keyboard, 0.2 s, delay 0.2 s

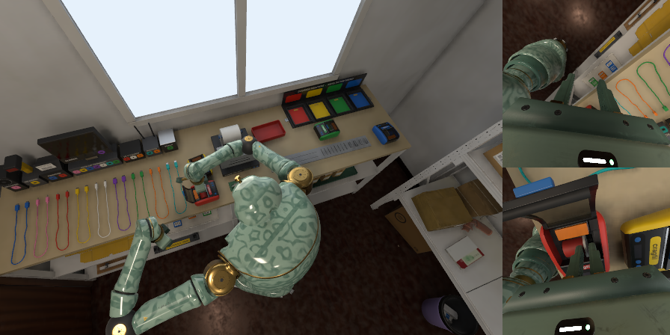R -224 1169 464, 0 100 -1, -35 1 94, 12. L -331 1046 181, 1 100 0, -78 1 63, 43. Base. Camera 2043, 3 89 45, 100 -3 0

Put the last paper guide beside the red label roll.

R> r9 x1
